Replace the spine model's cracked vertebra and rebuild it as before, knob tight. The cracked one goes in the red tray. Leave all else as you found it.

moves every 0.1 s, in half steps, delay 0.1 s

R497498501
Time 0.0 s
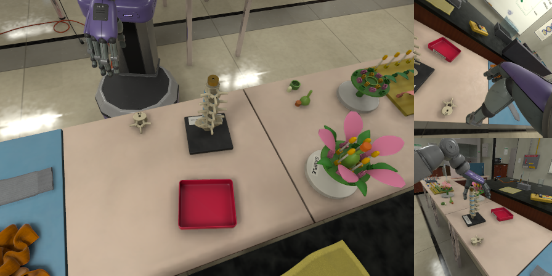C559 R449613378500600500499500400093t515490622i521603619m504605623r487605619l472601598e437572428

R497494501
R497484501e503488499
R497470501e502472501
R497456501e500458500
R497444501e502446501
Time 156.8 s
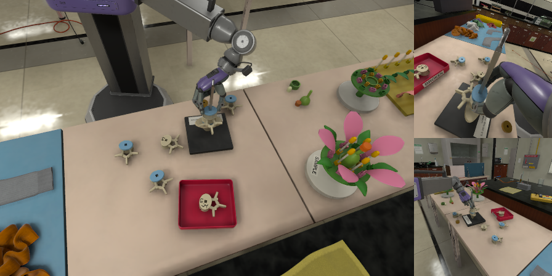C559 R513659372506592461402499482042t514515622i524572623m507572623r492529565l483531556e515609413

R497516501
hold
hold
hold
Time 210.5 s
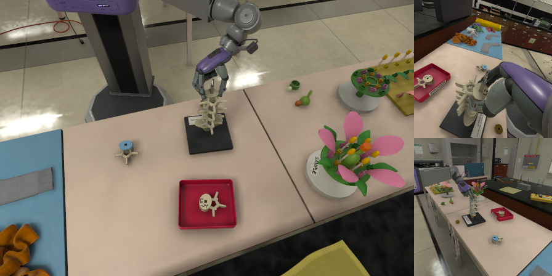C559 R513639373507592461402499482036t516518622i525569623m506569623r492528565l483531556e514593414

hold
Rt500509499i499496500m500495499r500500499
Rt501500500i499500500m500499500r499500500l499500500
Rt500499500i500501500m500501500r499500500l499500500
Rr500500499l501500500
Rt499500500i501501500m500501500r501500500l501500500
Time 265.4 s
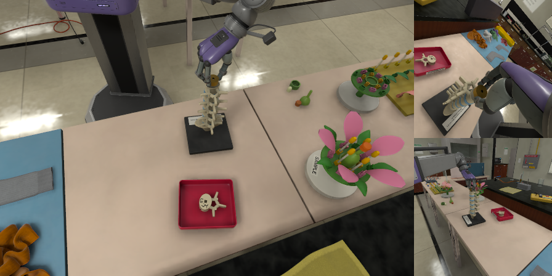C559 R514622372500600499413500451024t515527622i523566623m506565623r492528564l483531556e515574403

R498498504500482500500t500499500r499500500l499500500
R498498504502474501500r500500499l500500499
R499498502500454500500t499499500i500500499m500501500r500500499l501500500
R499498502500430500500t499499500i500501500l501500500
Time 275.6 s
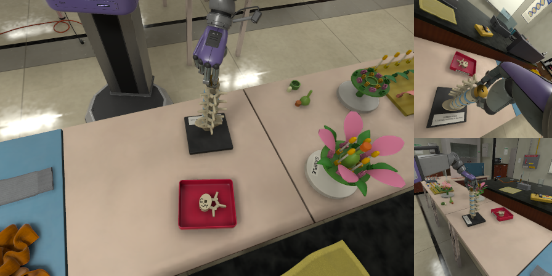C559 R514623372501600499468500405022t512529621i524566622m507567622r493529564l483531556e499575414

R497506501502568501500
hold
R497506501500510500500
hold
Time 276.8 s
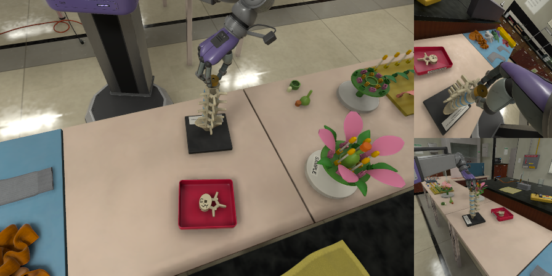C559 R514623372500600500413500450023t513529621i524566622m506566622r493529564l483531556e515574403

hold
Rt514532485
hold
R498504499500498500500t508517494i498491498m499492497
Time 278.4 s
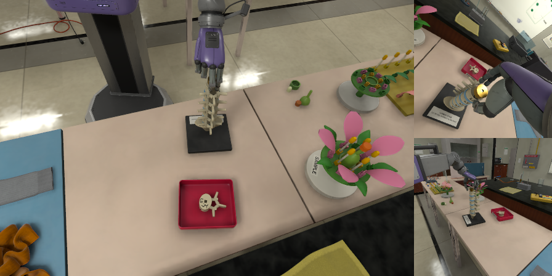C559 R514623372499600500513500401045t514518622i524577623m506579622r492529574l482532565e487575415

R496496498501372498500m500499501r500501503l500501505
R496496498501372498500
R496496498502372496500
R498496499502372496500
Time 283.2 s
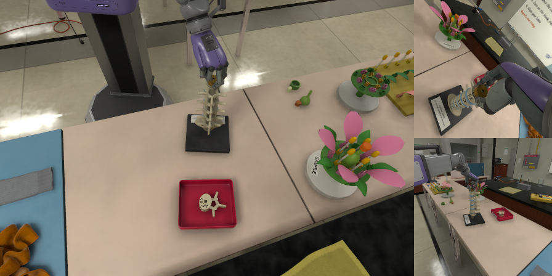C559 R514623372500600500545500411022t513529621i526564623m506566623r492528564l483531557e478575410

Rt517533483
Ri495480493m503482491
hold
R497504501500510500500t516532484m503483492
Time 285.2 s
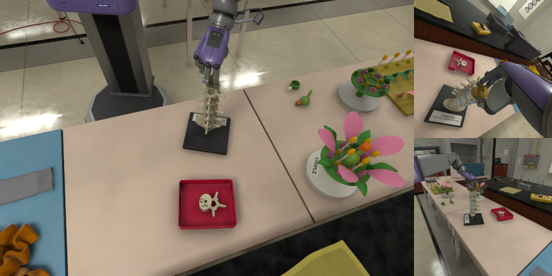C559 R515623372500600499463500407020t510529621i527563623m505566623r492528564l483531557e500575414

R497504503500502500500t514521492i495486496m500486494
R497504503500496500500t505507498i498496499m500495498r500500499
R497504501500490500500t500499500i501500500m500501500r500499500l499500500
R497504501502486501500i500501500r500500499l499500500
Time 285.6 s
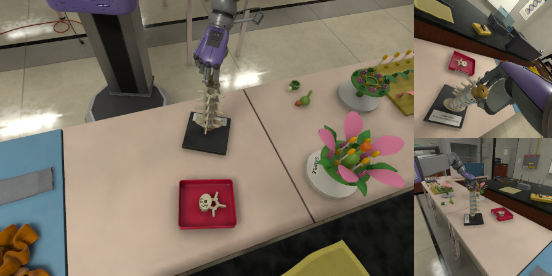C559 R515623372501600499466499406022t510529621i527564623m505567623r492528565l483531557e500575414

R497504501502486501500t501499500m500501500r500500499l501500500
R497502501500488500500t501499500i499501500r500501500l501500500
R497500501500492500500t501497500i500503500m500503500
R497496501t502494500i499507500m501507500r500500503l500500502
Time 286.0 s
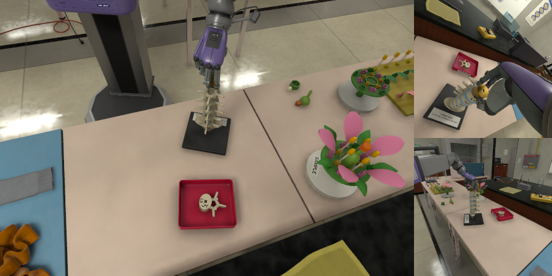C559 R515624372500600499474500403026t510526621i527565623m504568623r492528565l483531556e497575414

R497492501t503492501i499512500m502510500r499501507l500500508
R497482501t504491501i497514500m501510500r500501505l500500507
R496470500t503491500i498511500m501508499r500501504l500501509
R490456493t502494500i498505500r500501503
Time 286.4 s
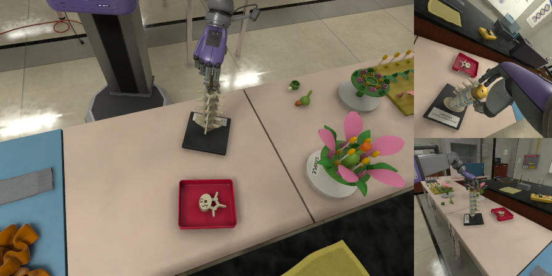C559 R515622372500600500475500403046t514518622i525579623m506579623r492529571l482530563e497574415

R480448482r499501503l500501505
R459450460r499501503l500502505
R438458437r500501503l500501502
R422466421r500501503l500501502
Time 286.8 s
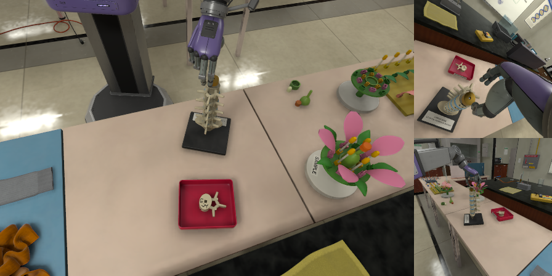C559 R510613367500600500475500403054t515513622i524582623m506582623r491531576l482532569e494567412

R416474414l501501502
R419480417
R428484426
R444486444
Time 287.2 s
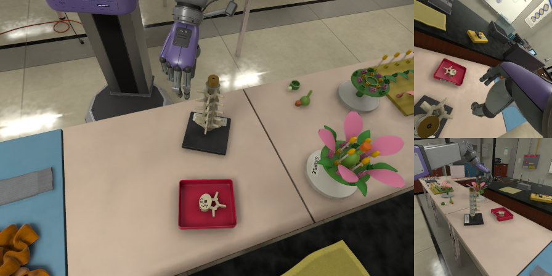C559 R495609351500600500475500403054t515513622i524582623m506582623r491532578l482532570e482563398

R461488465
R479492484
hold
hold
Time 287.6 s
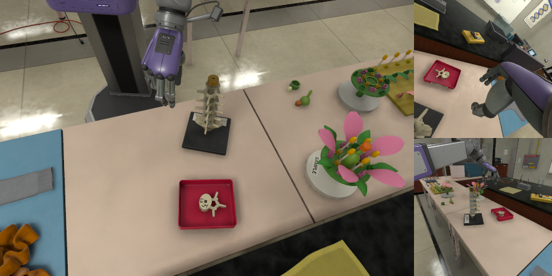C559 R489607345500600500475500403054t515513622i524582623m506582623r491532578l482532570e475561391

hold
hold
hold
hold
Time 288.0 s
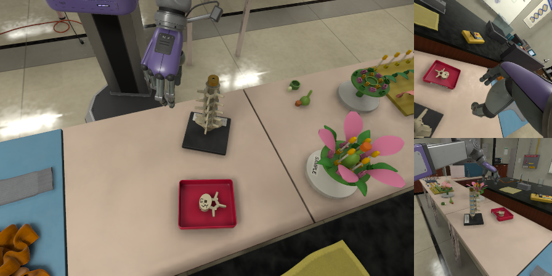C559 R489607345500600500475500403054t515513622i524582623m506582623r491532578l482532570e475561391

hold
hold
hold
hold
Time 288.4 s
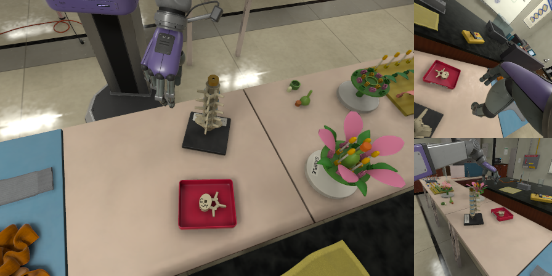C559 R489607345500600500475500403054t515513622i524582623m506582623r491532578l482532570e475561391

done
